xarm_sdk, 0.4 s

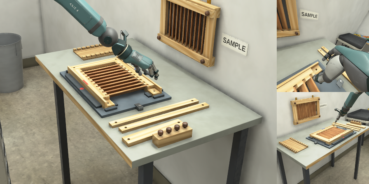R -93 -726 92, 33 -35 -88, -73 -68 0, 38, tips 15 11 124, 15 83 125, 6 44 74. Base. Camera -1472 -273 763, 85 -26 -46, -28 -96 1
arm.set_servo_cartesian([-92.7, -725.7, 91.9, -179.9, -28.9, -47.3])
arm.set_gripper_position(335)
arm.move_thumb(14.6, 10.6, 124.1)
arm.move_index(14.9, 83.2, 125.4)
arm.move_middle(6.2, 43.5, 74.2)
base.move(0.0, 0.0, 0.0)

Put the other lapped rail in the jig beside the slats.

arm.set_servo_cartesian([-94.5, -726.0, 91.7, -179.9, -28.9, -47.3])
arm.set_gripper_position(337)
arm.move_thumb(14.7, 10.3, 124.1)
arm.move_index(14.9, 83.4, 125.4)
arm.move_middle(6.3, 43.7, 73.8)
base.move(18.2, -2.1, -13.4)
